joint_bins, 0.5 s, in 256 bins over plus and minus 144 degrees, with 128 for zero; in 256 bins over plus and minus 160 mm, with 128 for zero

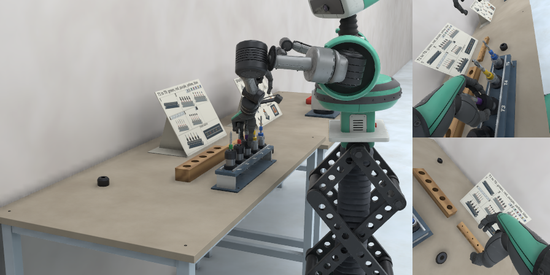R joints 129 118 -115 129 77 -70 9, 357 -421 1062, 0 1 -100, 100 9 0, 58, tips 15 10 124, 24 83 125, 6 83 125, -10 40 66, -22 40 59. L joints 103 23 -120 115 58 -33 47, 363 -79 930, 0 1 -100, -44 90 1, 34, tips 16 -22 124, 23 -71 125, 5 -72 125, -10 -41 57, -21 -41 51. Torso joints 323. Base. Camera 86 2038 1473, 19 -95 -24, -98 -20 0

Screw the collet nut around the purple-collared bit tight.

128 128 128 128 128 128 128 155 128 128 128 128 128 128 128 128 128 128 128 128 128 128 128 132 126 124 124 153 137 97 52 128 128 128 128 129 128 129 129 127 128 126 127 128 127 127 126 128 128 128
